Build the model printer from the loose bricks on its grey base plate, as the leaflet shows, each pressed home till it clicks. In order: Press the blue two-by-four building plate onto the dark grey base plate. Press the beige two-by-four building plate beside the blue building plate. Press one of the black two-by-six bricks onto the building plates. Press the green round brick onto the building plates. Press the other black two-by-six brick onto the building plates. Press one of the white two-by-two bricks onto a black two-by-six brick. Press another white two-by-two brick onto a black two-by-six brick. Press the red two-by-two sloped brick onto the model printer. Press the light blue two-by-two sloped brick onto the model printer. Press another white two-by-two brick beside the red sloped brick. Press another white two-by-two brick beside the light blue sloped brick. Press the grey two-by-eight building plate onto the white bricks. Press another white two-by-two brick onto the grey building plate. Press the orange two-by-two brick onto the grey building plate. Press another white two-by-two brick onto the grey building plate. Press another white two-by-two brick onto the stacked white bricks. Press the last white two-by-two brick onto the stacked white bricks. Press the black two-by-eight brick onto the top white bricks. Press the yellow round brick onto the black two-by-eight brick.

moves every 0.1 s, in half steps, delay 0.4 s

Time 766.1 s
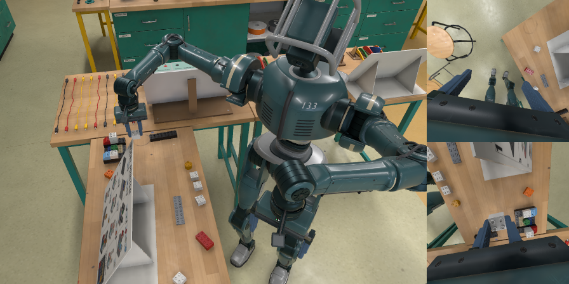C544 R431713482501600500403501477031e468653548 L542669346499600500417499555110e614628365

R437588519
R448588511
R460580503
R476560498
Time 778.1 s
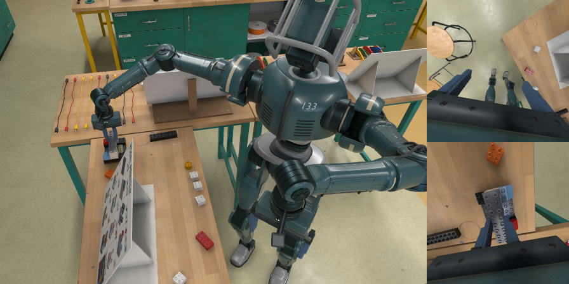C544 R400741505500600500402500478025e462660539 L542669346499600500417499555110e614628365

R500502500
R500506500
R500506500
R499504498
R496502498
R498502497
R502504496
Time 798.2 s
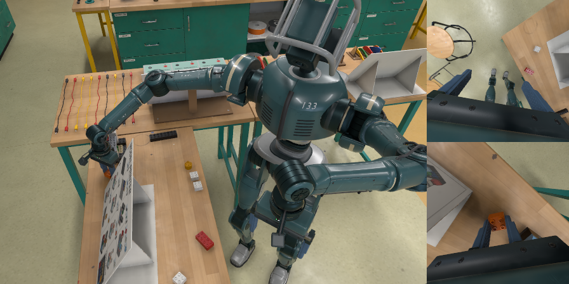C544 R401757471500600500411500545031e454675516 L542669346499600500417499555110e614628365

R498440561500464500500
R498454571500464500500
R497474580500464500500
R496490585500464500500
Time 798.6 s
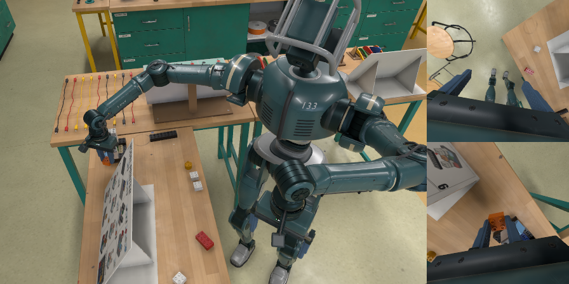C544 R401740479500600500402500522031e456667527 L542669346499600500417499555110e614628365

R496510578500466500500
R497524567500470500500
R498528544500480500500
R498522521500488500500
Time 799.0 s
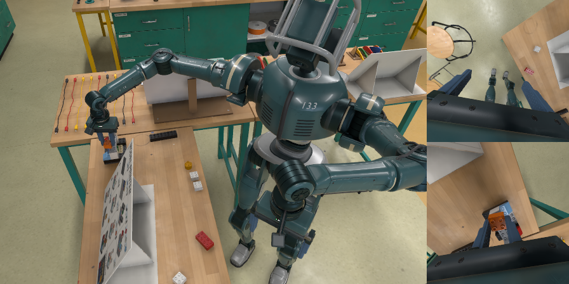C544 R400734493500600500400500499031e459662535 L542669346499600500417499555110e614628365

R499514506
hold
R500500500
hold
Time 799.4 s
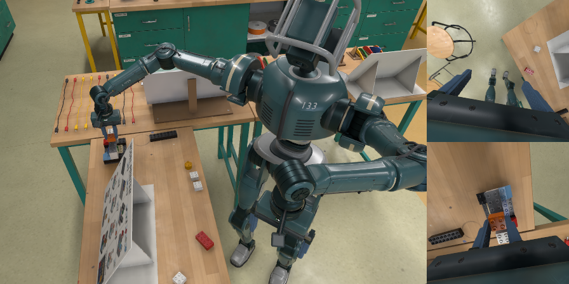C544 R400738505500600500402500480031e462659540 L542669346499600500417499555110e614628365

hold
R499502498
R499504498500498500500
R499506498
hold
R500502503
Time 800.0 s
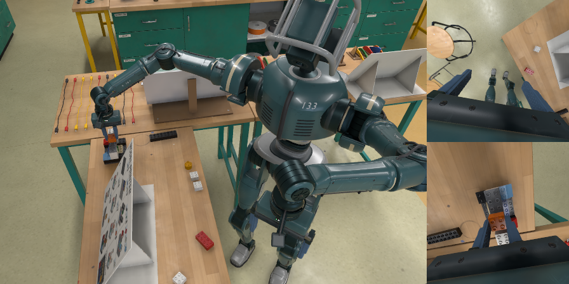C544 R400739505500600500402500479031e462659540 L542669346499600500417499555110e614628365

hold
R498502501
R496502498
R498510497
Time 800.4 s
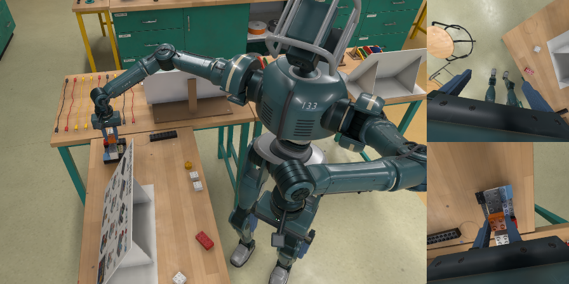C544 R399740505500600500402500478031e462660539 L542669346499600500417499555110e614628365

R500518497
R503522500
R503526500502500499500
hold
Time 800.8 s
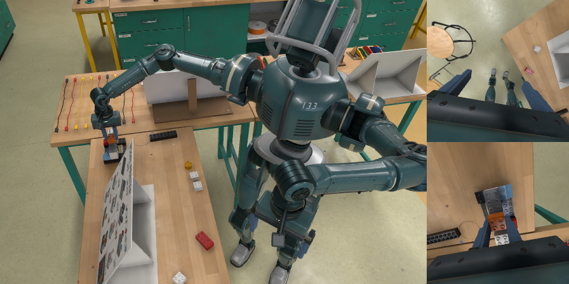C544 R399741505500600500402500478031e462660539 L543669346499600500417499555110e614628365

R503522500
R503510500
R503500500
R503498500
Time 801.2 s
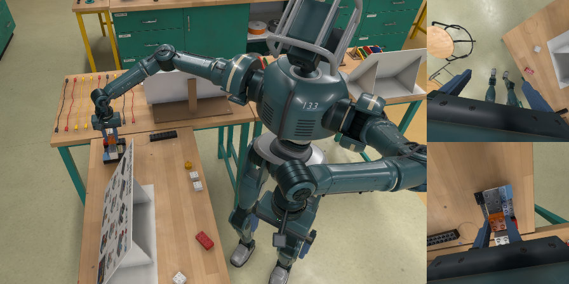C544 R399742505499600500402499478031e461660538 L543669346499600500417499555110e614628365

hold
hold
hold
R500498500500500500510
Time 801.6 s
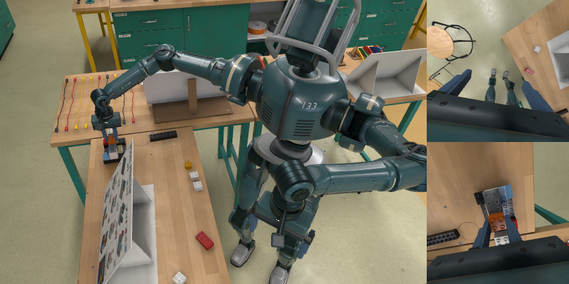C544 R399741505500600500402500478031e462660539 L542669346499600500417499555110e614628365

hold
hold
hold
R500498500
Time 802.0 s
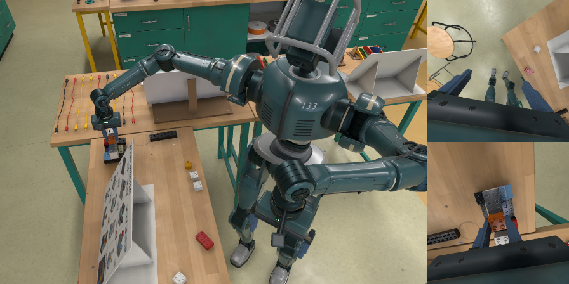C544 R399741505500600500402500478031e462660539 L542669346499600500417499555110e614628365

R500484500
R506466498
R533450490
R564444482
R588452477e538466551
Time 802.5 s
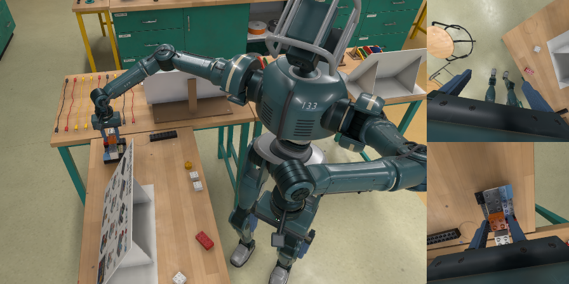C544 R399741505500600500402500478041e462660539 L542669346499600500417499555110e614628365

R600466473
R604478469
R606486468
R607492470500500500500
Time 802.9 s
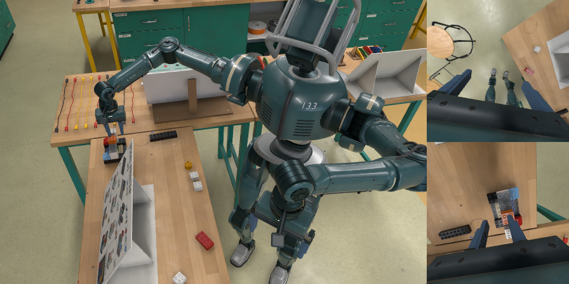C544 R408730502500600500402500478041e465655544 L542669346499600500417499555110e614628365

R606500471
R597510473e515496514
R582516476
R554520482
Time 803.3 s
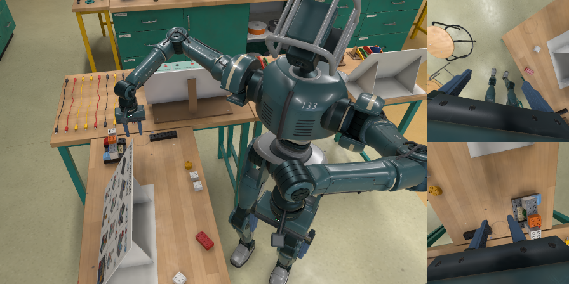C544 R430726496499600500402499478041e473649553 L542669346499600500417499555110e614628365

R531520492
R514512495
hold
hold
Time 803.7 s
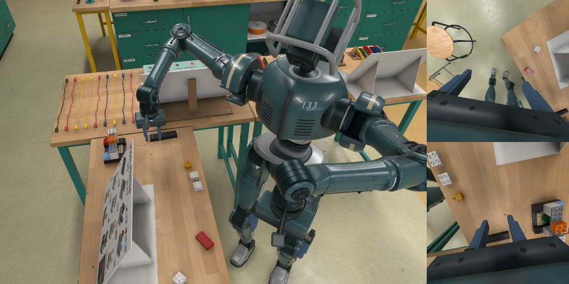C544 R449728490499600499402499478041e477647556 L542669346499600500417499555110e614628365

R500500500
B500501501
B498505510
B496513525
B493520539
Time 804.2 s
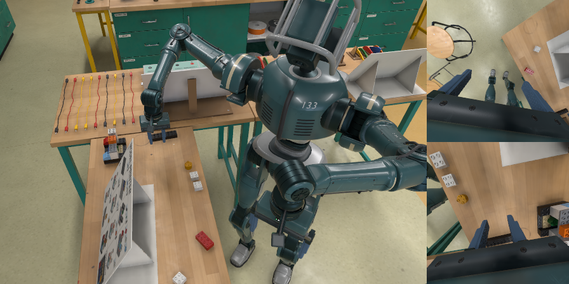C544 R452730490500600499402500478041e476647556 L542669346499600500417499555110e614628365

B492523544
B493521538
B496513524
hold
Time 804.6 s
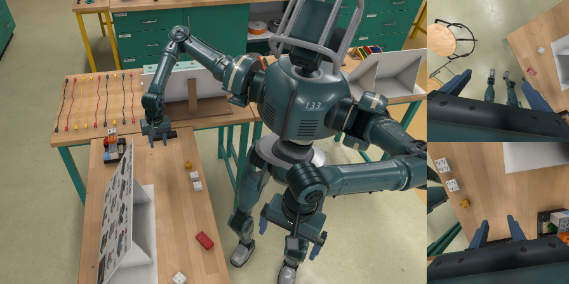C544 R456730480500600499404500472041e476647548 L555669343499600500413499550110e626628366

hold
hold
hold
hold
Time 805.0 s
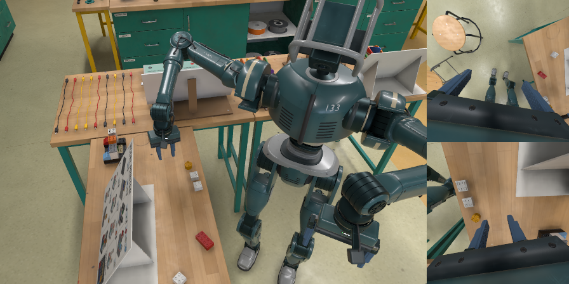C544 R463729468500600500406500465041e478647538 L573669339499600500410499543110e641628368

hold
hold
R515502494500502500505
R536504485
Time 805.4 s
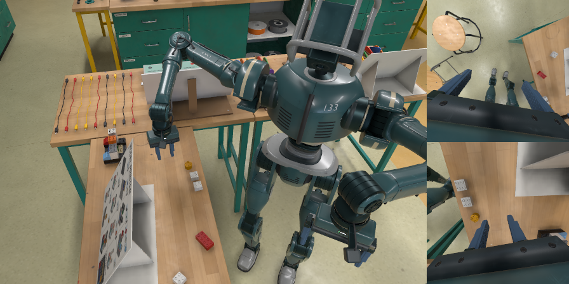C544 R462730469500600499406500465041e477647538 L572669339499600500410499543110e640628368

R560524473500504500500
R576546465501508502500
R584562462501508502500
R583566463500508500500
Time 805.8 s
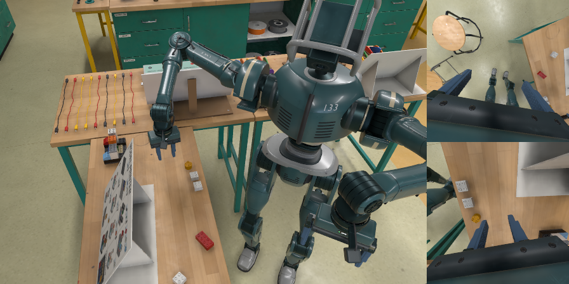C544 R464730468500600499406500466046e477647538 L572669339499600500410499543110e640628368

R575566467500508500500
R564560472500508500500
R544544479
R526528488500504500500
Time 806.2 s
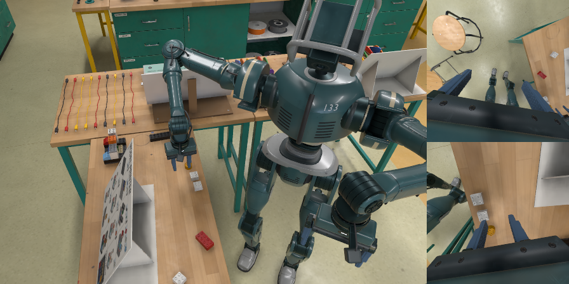C544 R480740461500600500405500470046e471652530 L572669339499600500410499543110e640628368

R512514496
R504504499
hold
hold
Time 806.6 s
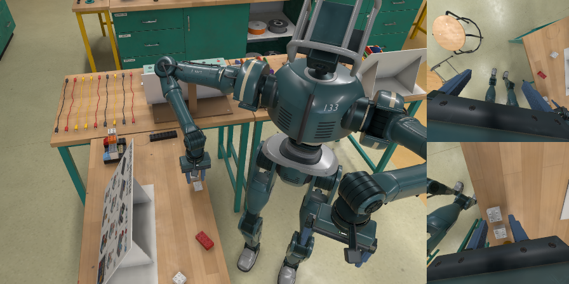C544 R492751456500600500403500474046e465662518 L572669339499600500410499543110e640628368

hold
hold
R499500498
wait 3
R501514502500498500500
R504528502500496500500
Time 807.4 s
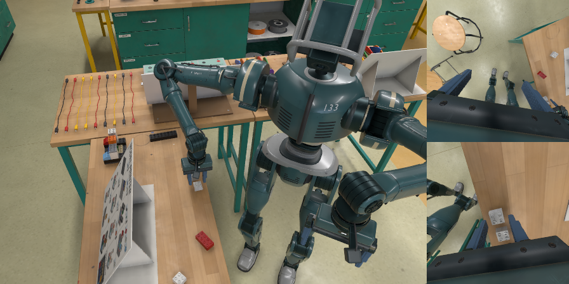C544 R493752455500600500403500475046e464664517 L572669339499600500410499543110e640628368

R504532502
R501526502
R500516500
hold
R500502500
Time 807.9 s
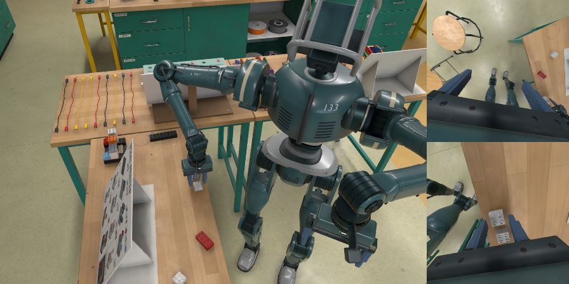C544 R493754456500600500404500474046e464665516 L572669339499600500410499543110e640628368

R500500500500500500460
R500500500500500500460
R500500500500500500460
R500500500500500500467
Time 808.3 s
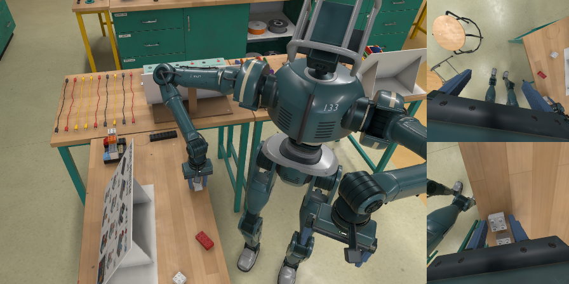C544 R494758456500600500404500473046e464666514 L572669339499600500410499543110e640628368

hold
hold
R500498500
R498484501
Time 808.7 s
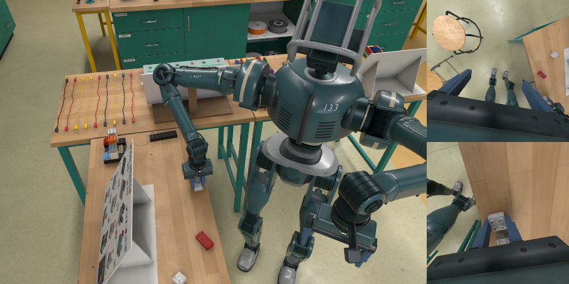C544 R494758456500600500404500473031e464666514 L572669339499600500410499543110e640628368

R492464503
R479440508
R466420515
R452414523
R442416526499502498500
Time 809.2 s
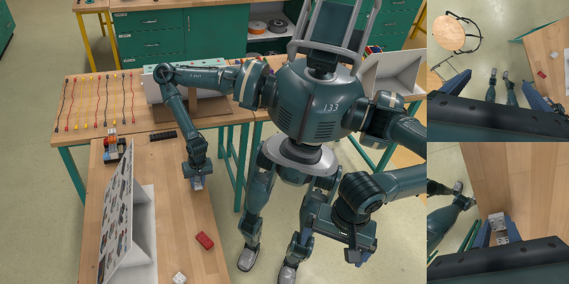C544 R493755456500600500404500473031e464664516 L572669339499600500410499543110e640628368

R433424530e541458562
R427430532e541470555
R421438534e537478547
R416444535502500499500
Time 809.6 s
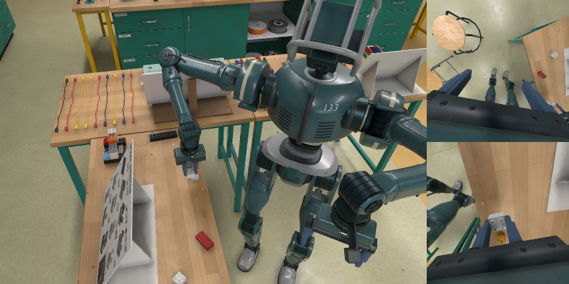C544 R485740459500600500404500474031e468656525 L572669339499600500410499543110e640628368

R412452536502502499500
R410458537
R409464538
R407472539500500500500
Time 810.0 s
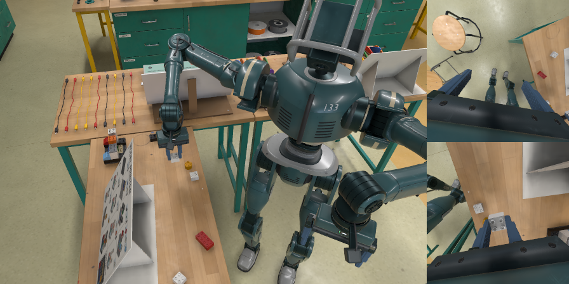C544 R469726466500600499403500474031e476648537 L572669339499600500410499543110e640628368

R404480539500502500500
R403488540e491510492
R403498540e485516486
R404506539498500501500e481516482
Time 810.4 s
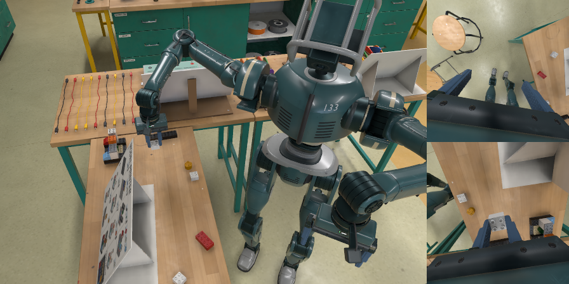C544 R447716475501600500403501475031e480646541 L572669339499600500410499543110e640628368

R404520539e474516472
R407536537501502502500e472520466
R414552532501502502500e466528458
R424564529
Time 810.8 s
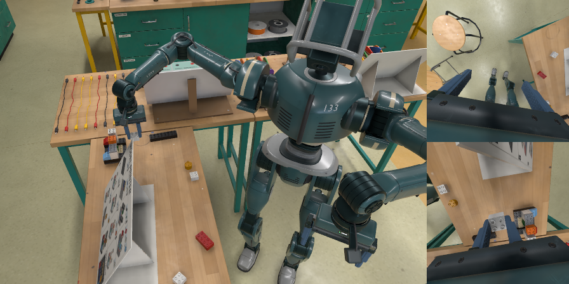C544 R429715482501600500403501476031e478648539 L572669339499600500410499543110e640628368

R442570523
R460570517501502502500
R478554507
R490534503
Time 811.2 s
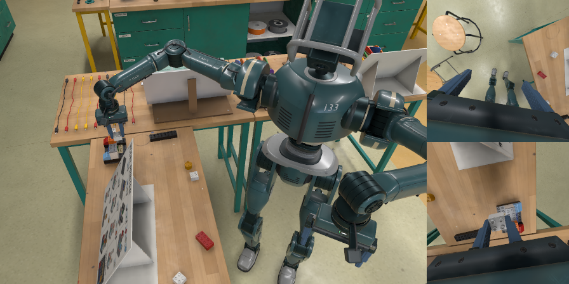C544 R410723490501600500403501477031e472652532 L572669339499600500410499543110e640628368

R496516501
hold
hold
hold
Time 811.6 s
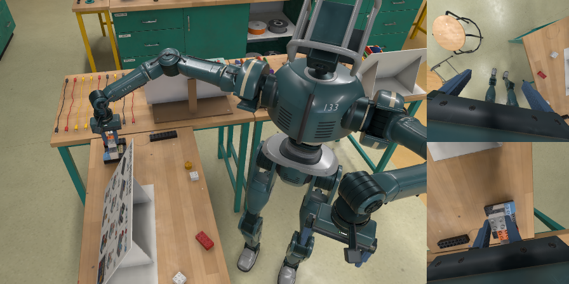C544 R403736493501600500402501478031e467657524 L572669339499600500410499543110e640628368

hold
R498508501
R496514501501500502500
R497514500
R499510498
R500508500
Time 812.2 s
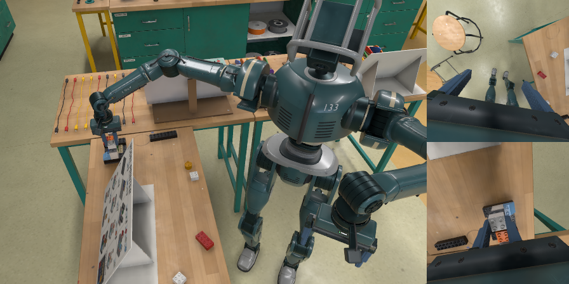C544 R402737493500600500402500478031e467657523 L572669339499600500410499543110e640628368

R500506500
R499504498
R498502497
R500502497
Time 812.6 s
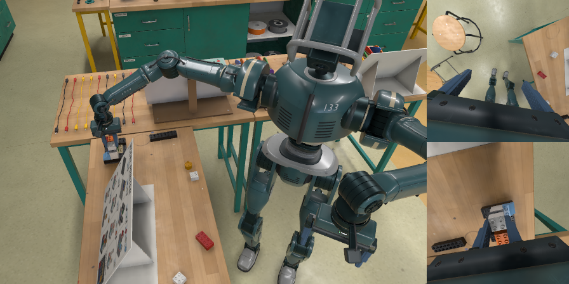C544 R402740493500600501403500478031e466658522 L572669339499600500410499543110e640628368

R504502499
R503510500
R500518503
R498524501500500500500
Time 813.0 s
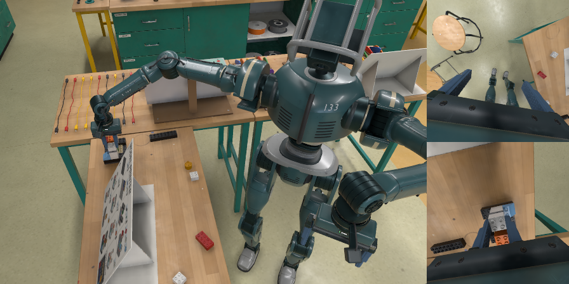C544 R402740493500600501403500478031e466658522 L572669339499600500410499543110e640628368

R498526501
hold
R498524501
R498512501502500499500
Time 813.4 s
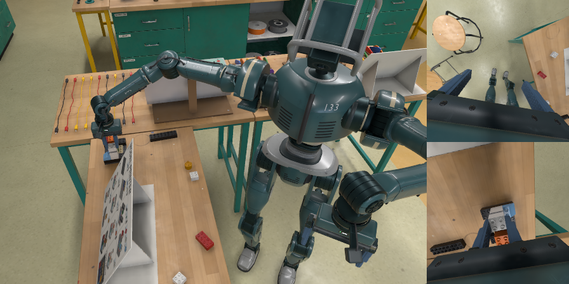C544 R402741493499600500403499478031e466658522 L572669339499600500410499543110e640628368

R498500501
R498498501
hold
R501498502
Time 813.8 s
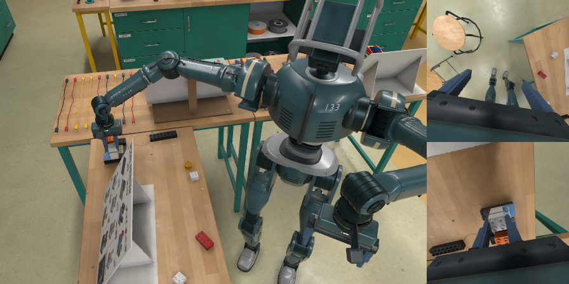C544 R402741493499600500402499478031e466659521 L572669339499600500410499543110e640628368

hold
hold
hold
R500498500500500500510
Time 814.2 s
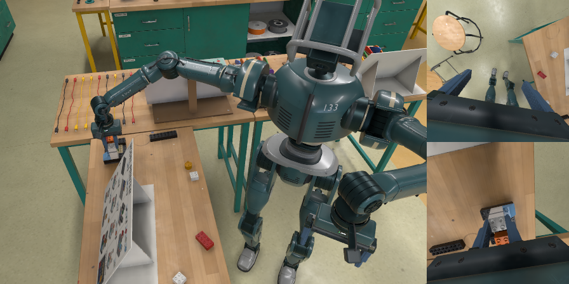C544 R402741493499600500402499478031e466658522 L572669339499600500410499543110e640628368

hold
hold
hold
R500490500
R500472500
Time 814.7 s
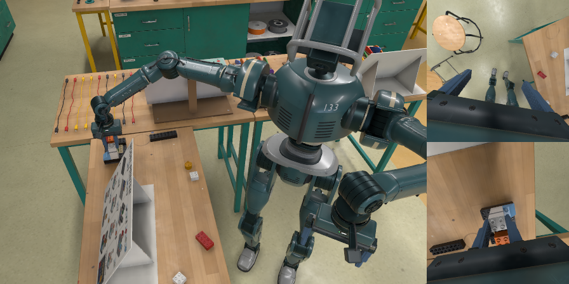C544 R402741493499600500402499478036e466658522 L572669339499600500410499543110e640628368

R522462506
R561466515
R594476515
R610490508502498499500
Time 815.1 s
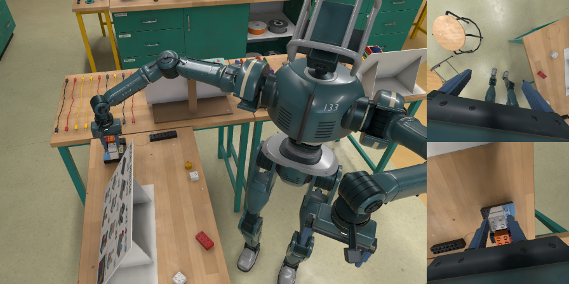C544 R402740493499600501402499478041e466658522 L572669339499600500410499543110e640628368

R615504494502498499505e548462554
R614512485e541470542
R613516478e533476530
R612520476e524478519
